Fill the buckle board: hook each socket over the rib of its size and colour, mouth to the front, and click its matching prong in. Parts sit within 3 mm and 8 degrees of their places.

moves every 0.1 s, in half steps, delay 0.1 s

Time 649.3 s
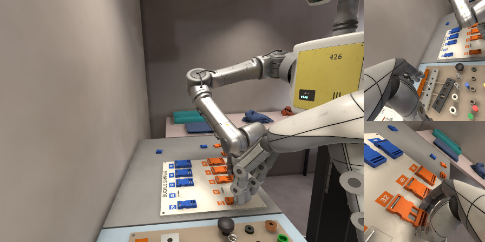C514 R552599417499600499494501600033t514525634i526574635m508575635r489547560e522507454 L537539295500600500574500433104t509510633i525388635m506387635r489387631e641484265

R475498500t505544481
R478500498t505544481
R482500499t505544481
R481500501t505544481
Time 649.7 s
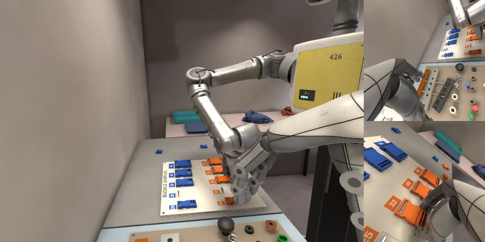C514 R547599417500600499494501600033t514525634i525574635m508575635r489547560e521506455 L538539295500600500574500433104t509510633i525388635m506387635r489387631e641484265

R479502501t505544482m498477491
R480502499t505544481
R485500500t505545481
R498500501t505544481
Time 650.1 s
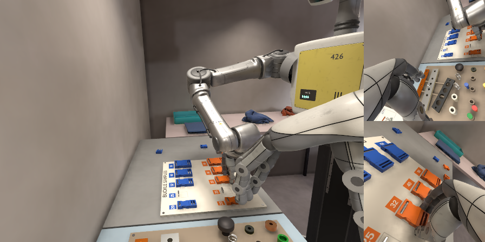C514 R547599417500600499494501600033t514525634i525574635m506575635r489547560e521506455 L538538296500600500574500433104t509510633i525388635m506387635r489387631e641484265

R506498502t505545481
R512498503t505544481
R514498504t505544481m499477490
R512498503t505544481
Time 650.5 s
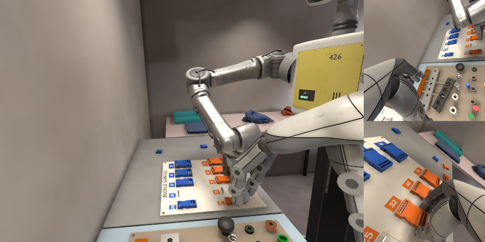C514 R548599417499600499494501600033t514525634i525574635m507575635r489547560e521506455 L537539295500600500574500433104t509510633i525388635m506387635r489387631e641484265

Rt505544481
Rt505544481
Rt505544481
R506498502t502524494i499488497m500488496
R501498502t500499500i500499500m500499500
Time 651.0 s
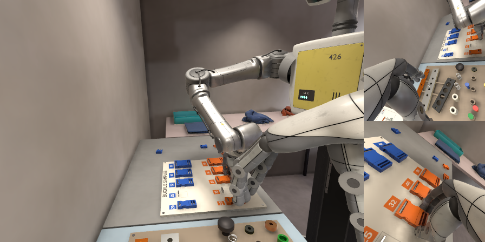C514 R548599417499600499494501600034t514525634i525574635m506575635r489547560e521506455 L537539295500600500574500433104t509510633i525388635m506387635r489387631e641484265

R499498502i500501500m500501500
hold
Rt500501500i500501500m500501500
Rt500500499i500501500m500501500
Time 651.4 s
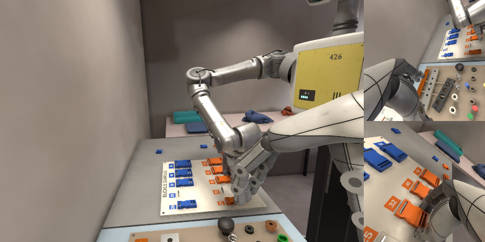C514 R547599417499600499494501600038t514522634i526576635m506577636r489547560e521506455 L538539295500600500575500433104t509510633i525388635m506387635r489387631e641484265

R501496502t499496500i500505500m500504500
R501494502t499493500i500508500m500508500r500498505
R501488502t499492500i500510500m500510500
R501484502t499493500i500510500m500510500r500499506
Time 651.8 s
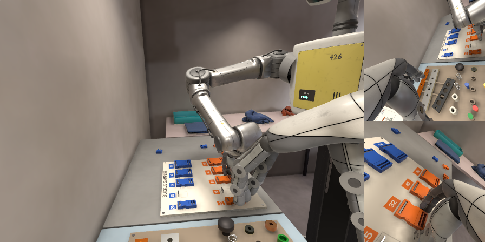C514 R547598417499600499494501600050t513517634i526583636m506583636r489545563e521506455 L537539295500600500574500433104t509510633i525388635m506387635r489387631e641484265

R501476502500502500500r500499506
R501468504500504500500i500502500m500502500r500499505
R499464512500514500500r500499503
R498464524500528500500r500499502
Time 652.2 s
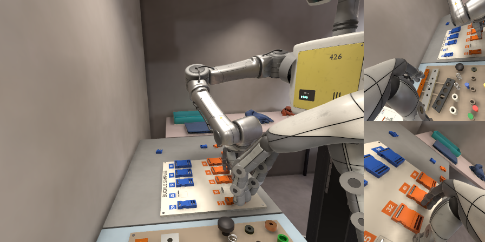C514 R547593417499600499497501600063t512512634i526591636m506590636r489544570e521503456 L537539295500600500574500433104t509510633i525388635m506387635r489387631e641484265

R495470536500546500500
R493480548500564500500
R492488554500572500500
R491496556501574498500
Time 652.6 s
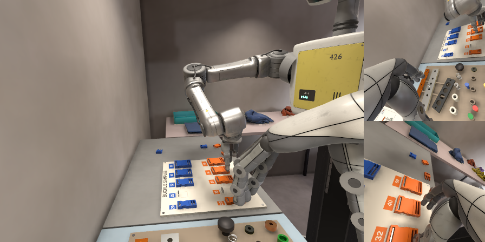C514 R546587425498600500535501594063t512511634i526590636m506590636r489543571e519501468 L537539295500600500574500433104t509510633i525388635m506387635r489387631e641484265

R491500556501576498500e507504597
R493500556500576500500
R493498556500576500500
R493498556498574499500
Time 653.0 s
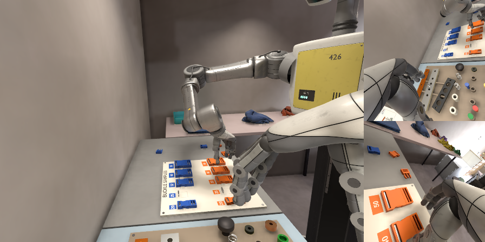C514 R544587437499600501580501560063t512511634i526590636m506590636r489543571e521501490 L537539295500600500574500433104t509510633i525388635m506387635r489387631e641484265

R491500556498574499500
R491500556498574499500
R493500556500574500500
R493498556500576500500
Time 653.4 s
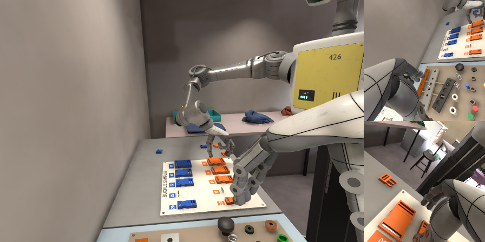C514 R542587448499600501600501508063t512511634i526590636m506590636r489543571e528501514 L537539296500600500575500433104t509510633i525388635m506387635r489387631e641484265

R491500556498576499500
R491500556498576499500
R493500556498574499500
R494498554499574502500e567466574
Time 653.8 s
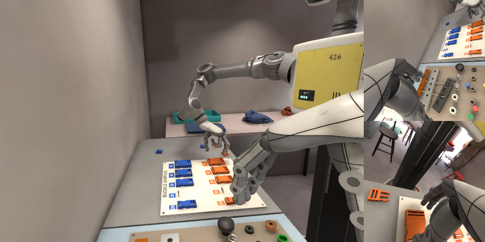C514 R540587460500600501588500453063t512511634i526590636m506590636r489543571e542497535 L537539296500600500575500433104t509510633i525388635m506387635r489387631e641484265

R494498554499576502500
R494500554498576501500
R493500556498574501500
R494498554500574500500
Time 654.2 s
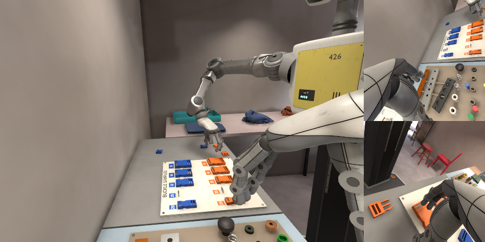C514 R539587472500600501548501413063t512511634i526590636m506590636r489543571e558490550 L537539296500600500575500433104t509510633i525388635m506387635r489387631e641484265

R494500554500576500500
R492500552499576502500
R493500550499572502500
R495498548498570501500
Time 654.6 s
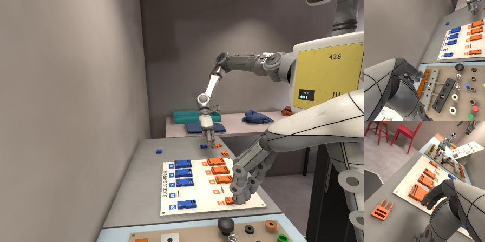C514 R537587483501600501494501400063t512511634i526590636m506590636r489543571e573481558 L537539296500600500574500433104t509510633i525388635m506387635r489387631e641484265

R495498542497562503500
R498500531501540502500
R502502517502524501500
R500502508499516502500
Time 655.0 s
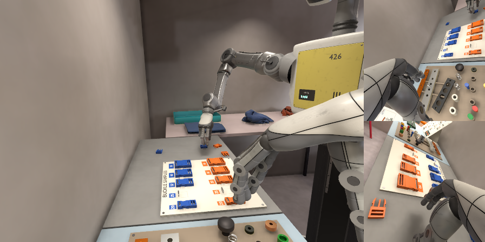C514 R535586491501600500457501410063t512511634i526590636m506590636r489543571e583476562 L538538296500600500575500433104t509510633i525388635m506387635r489387631e641484265

R503502511499516502500
R503500513499516502500
R503498513499518502500
R501498513499518502500
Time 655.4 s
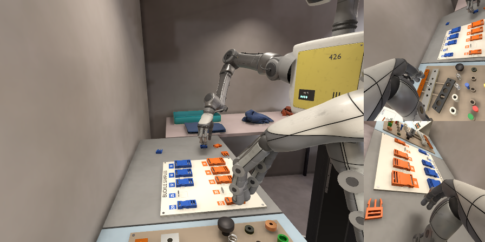C514 R535587494501600500446500416063t512511634i526590636m506590636r489543571e587477564 L537539296500600500574500433104t509510633i525388635m506387635r489387631e641484265

R501498513500516500500
R499500518500524500500
R499500529501540502500
R500500539501552502500e543514516
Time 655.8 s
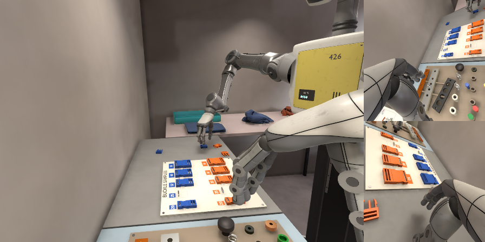C514 R534587497501600500432500427063t512511634i526590636m506590636r489543571e591478565 L537539296500600500574500433104t509510633i525388635m506387635r489387631e641484265

R498506545500560500500
R495516550500570500500
R493524548501568502500
R496528545502560501500
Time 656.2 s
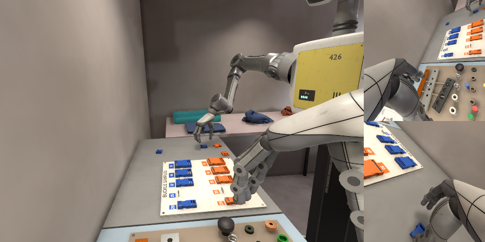C514 R533590507501600499406500466063t512511634i526590636m506590636r489543571e600483568 L537538296500600500575500433104t509510633i525388635m506387635r489387631e641484265

R498524531500544500500
R500518516502526501500
R500510506502512501500
hold
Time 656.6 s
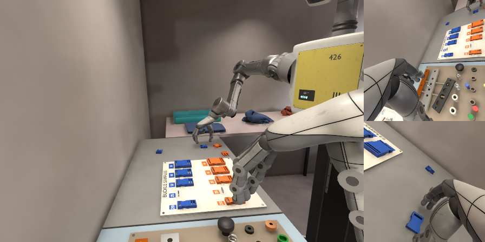C514 R532595513500600500400500493063t512511634i526590636m506590636r489543571e605494570 L537539296500600500574500433104t509510633i525388635m506387635r489387631e641484265

hold
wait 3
R502498499
hold
R502498499
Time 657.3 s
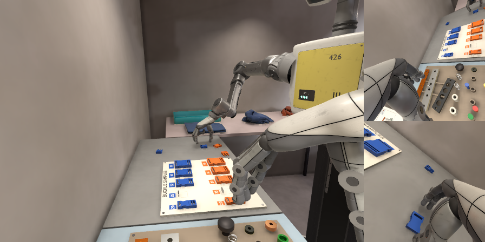C514 R532595513500600500400500494063t512511634i526590636m506590636r489543571e605495570 L537539296500600500574500433104t509510633i525388635m506387635r489387631e641484265

hold
hold
R502510501t500503500i500498500m500497500
R502520501499500502500t501505500i500495500m500495500e500524500
R502522501t501505500m500495500e502530499
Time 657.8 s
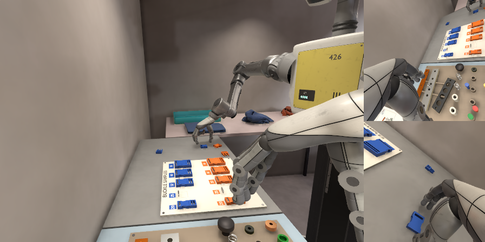C514 R532596513501600500400501494062t512512634i526590636m506589636r489543571e606496570 L537539296500600500574500433104t509510633i525388635m506387635r489387631e641484265

R502518501t501504500i500495500m500494500
R502516501t501504500i500495500m500494500
R504514499t501504500i500495500m500494500
R502504499t501504501i500494500m500494500
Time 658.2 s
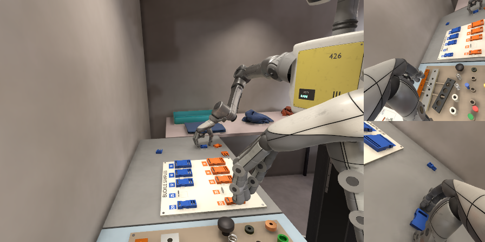C514 R532600513500600500400500494049t513518634i526583636m506582636r489543571e607502570 L537539296500600500575500433104t509510633i525388635m506387635r489387631e641484265

Rt501504501i500494500m500494500
Rt501504500i500494500m500494500
Rt501506500i500494500m501494500
Rt500501499i500497499m500499499
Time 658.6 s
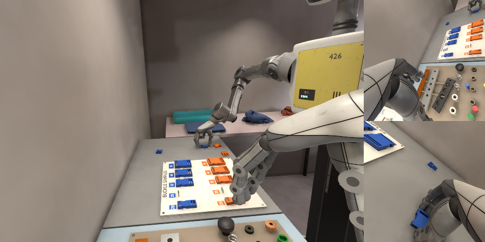C514 R532601512500600500400500494038t514521635i526576636m506575636r489543571e607503570 L537539296500600500574500433104t509510633i525388635m506387635r489387631e641484265

Rt501507498m500497498r500500499
Rt501512498i499497499m500496498r500500497
R502496501t501515497i499495499m500494498
R502488501t501513498i499494499r500500497
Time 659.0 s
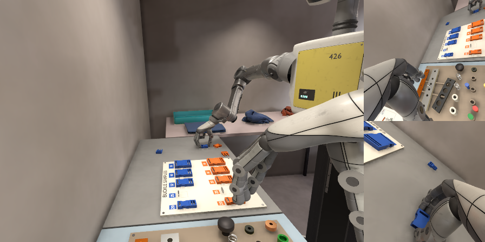C514 R532601513500600500400500494036t514522634i526575635m507574635r489543570e607503570 L537539296500600500575500433104t509510633i525388635m506387635r489387631e641484265

R502476501t501512498m500493498r500500497
R501462498t501511498r500500497
R499452487t501512498r500500497
R491450463t501512498r500501497
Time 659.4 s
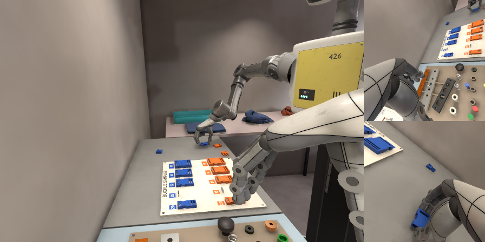C514 R532597512500600500400500494035t514523634i526574635m507574635r489543566e606497570 L537539296500600500574500433104t509510633i525388635m506387635r489387631e641484265

R484454436t501512498r500501497
R475464408t501512498r500501497e457568489
R470478388t501512498r500501498
R469490376t501512498
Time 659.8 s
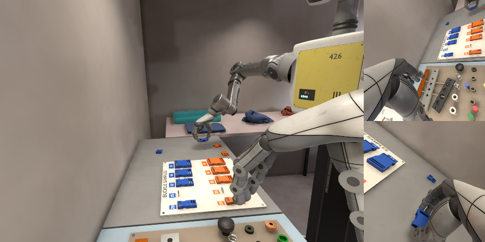C514 R528587500500600500400500494035t514523634i526574635m507574635r489544562e599500569 L537539296500600500574500433104t509510633i525388635m506387635r489387631e641484265

R468494371500498500500t501512498r500502499
R467496367t501512498
R467496369t501512498
R466496371t501512498e405600392
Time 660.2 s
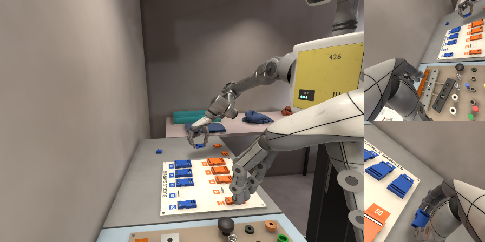C514 R521586473500600500400500493035t514523634i526574635m507574635r489546561e582530556 L537539296500600500574500433104t509510633i525388635m506387635r489387631e641484265

R466496373t501512498e409578385
R467498373t501512498e416564378
R467498373t501512498e424552374
R467500373t501512498e432540374
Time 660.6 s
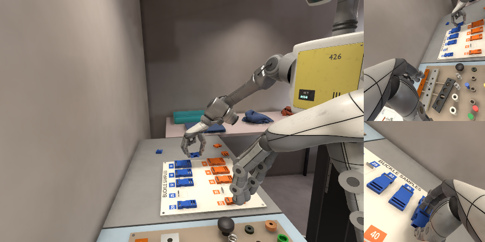C514 R513586445500600500400500493035t514523634i526574635m507574635r489547560e562549532 L537539296500600500575500433104t509510633i525388635m506387635r489387631e641484265

R467502375t501512498
R467510375t501512498
R466520377t501512498
R470528388498498501500t501512498e473510393
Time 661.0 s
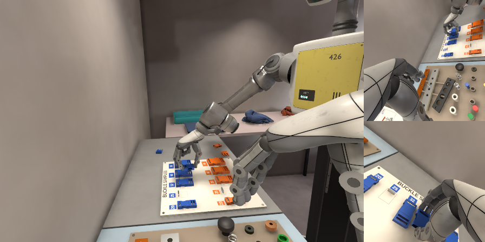C514 R506588417500600501400500493035t514523634i526574635m507574635r489547560e549556504 L537539295500600500574500433104t509510633i525388635m506387635r489387631e641484265

R477530409t501512498e481504414
R484526444t501512498m499494498
R493518473t501512498
R498510493t501512498
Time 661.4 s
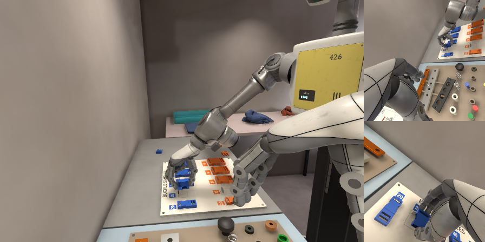C514 R500593397500600501400500492035t514523634i526574635m507574635r489547560e545557485 L537539295500600500574500433104t509510633i525388635m506387635r489387631e641484265

Rt501512498
Rt501512498
Rt500512498
Rt500512498
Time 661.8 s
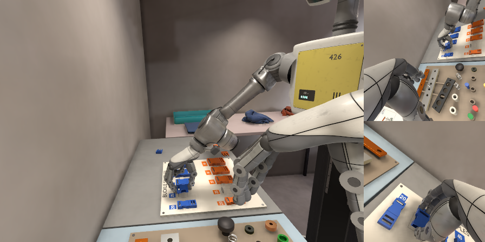C514 R500595395500600500400500492035t514523634i526574635m506574635r489547560e545558484 L537539295500600500575500433104t509510633i525388635m506387635r489387631e641484265

Rt500512498
R500500506t500512498
Rt500512498
Rt500512498
Rt500512498
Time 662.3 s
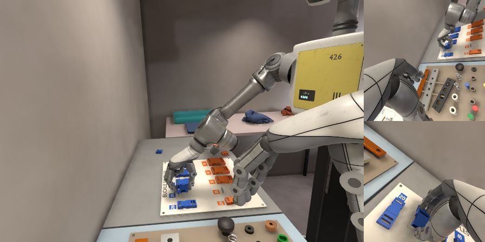C514 R499595396500600500400500492035t514523634i526574635m506574635r489547560e545558484 L537539295500600500575500433104t509510633i525388635m506387635r489387631e641484265

R501498502t500512498
Rt500512498
R501500502499500502500t500512498
R501502502498498508500t500512498
R501504502500496508500t500512498
Rt500512498
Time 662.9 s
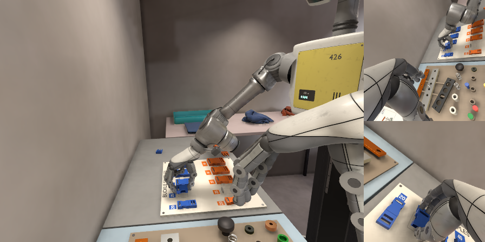C514 R499596396496600499400496492035t514523634i526574635m506574635r489547560e546558485 L537539295500600500574500433104t509510633i525388635m506387635r489387631e641484265

R500504500t500512498
R500508500t500512498
R501510502t500512498
R501512502t500512498
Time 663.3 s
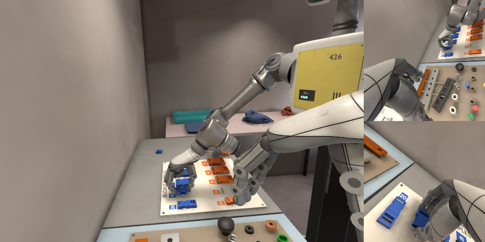C514 R499597396496600500401496491035t514523634i526574635m506574635r489547560e546559485 L537539295500600500574500433104t509510633i525388635m506387635r489387631e641484265

R501510502t500512498
Rt500512498
Rt499512498
Rt499512498
Rt499512498
Rt500506499i500497499m500497499
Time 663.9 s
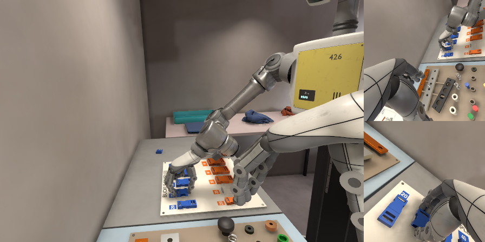C514 R499599396496600500401496491035t514523634i526574635m506574635r489547560e547560485 L537539295500600500574500433104t509510633i525388635m506387635r489387631e641484265

R501498502t500501500i500500501m500499500
Rt500499500i500501500m500501500
hold
Rt500499500i500501500m500501500
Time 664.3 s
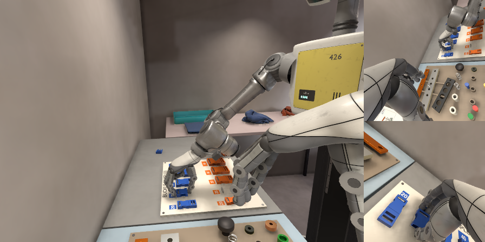C514 R499599396496600500401496491037t514522634i526576636m506575636r489547560e547560485 L537539295500600500574500433104t509510633i525388635m506387635r489387631e641484265

Rt500499500i500501500m500501500
R501496502t499495500i500505500m500505500
R501492502t499491500i500509500m500509500r500498505
R501488502i500509500m500509500r500497507
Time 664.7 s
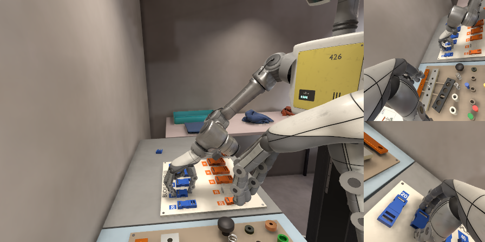C514 R499599396496600500401496491044t513519634i526579636m506579636r489546561e547560485 L537539295500600500574500433104t509510633i525388635m506387635r489387631e641484265

R501484502t500497500r500497507
R501476504r500499505
R498466508t500501500r500500504e487486503
R494462523e485482517
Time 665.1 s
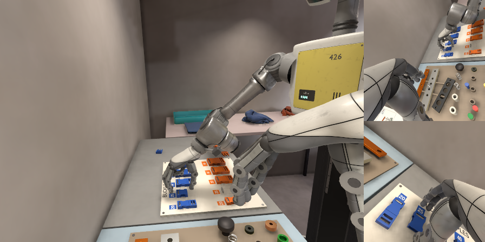C514 R499595396496600500401496491056t513514634i526587636m507586636r489543569e546559485 L537539295500600500574500433104t509510633i525388635m506387635r489387631e641484265

R485462550498502499500e490480539
R476468583498504499500e497478565
R467478607501506498500e506476586
R461488622501506498500e514474595
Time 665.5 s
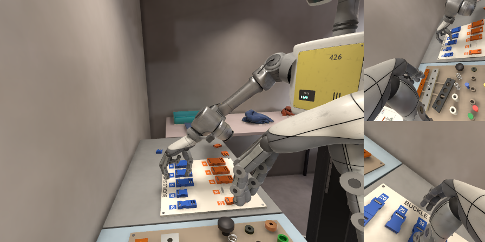C514 R495587409496600499400496493056t513514634i526587636m507586636r489543571e544555494 L537539295500600500574500433104t509510633i525388635m506387635r489387631e641484265

R460496626501506498500e521472599
R460498626501506498500e524468595
R460498628501506498500e527464592
R460498628501506498500e529460586
